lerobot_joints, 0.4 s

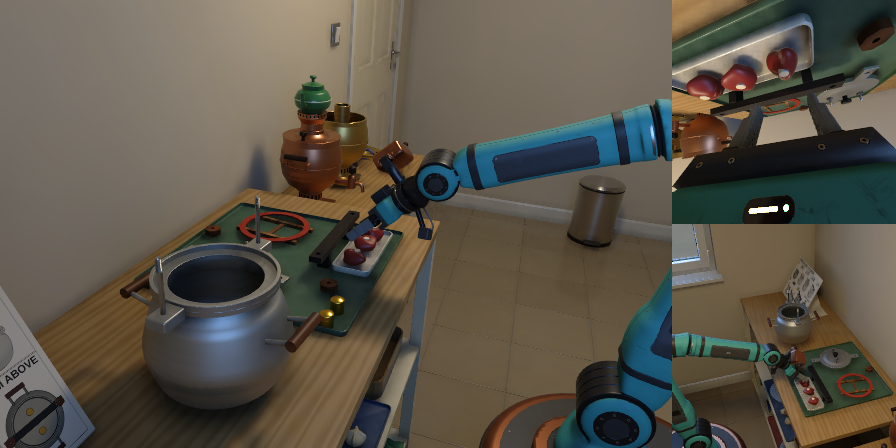R joints 6 -16 127 -8 23 11, 626 -75 92, 71 -13 -70, 19 98 0, 62. Camera 414 994 601, 22 -88 -42, -97 -26 4
{"j1.pos": 6.4, "j2.pos": -15.9, "j3.pos": 127.1, "j4.pos": -8.0, "j5.pos": 23.0, "j6.pos": 10.6, "grip.pos": 56}

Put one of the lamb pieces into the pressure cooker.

{"j1.pos": 2.8, "j2.pos": -16.1, "j3.pos": 130.8, "j4.pos": -28.1, "j5.pos": 20.4, "j6.pos": 35.4, "grip.pos": 56}
